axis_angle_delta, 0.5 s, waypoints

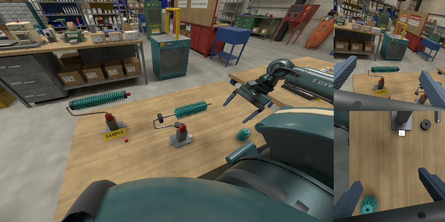R 266 -489 200, 14 36 -92, 98 8 18, 98. L 206 340 563, 85 -52 -7, -51 -86 4, 110. Base. Head -29 44. Camera 101 -40 554, 63 -35 -69, -49 -87 0

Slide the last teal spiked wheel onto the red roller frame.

right position: -5.2 -6.4 -6.6; rotation: -0.99 0.12 0.04 32.6
left position: 0.0 0.0 0.0
base: 0.0 0.0 0.0
head: 0.1 -0.1
